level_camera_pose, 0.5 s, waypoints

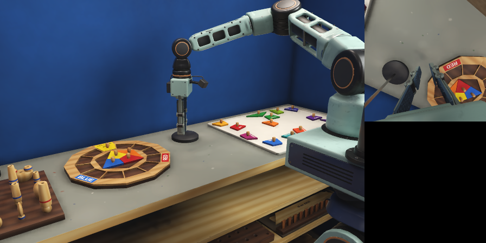R -7 355 1061, -1 100 0, -19 0 -98, 29. Base. Camera 448, 0 30 95, 100 2 0
R498589515499600500481500402029 B500500500

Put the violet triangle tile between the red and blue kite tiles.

R546589532500600499481499402029
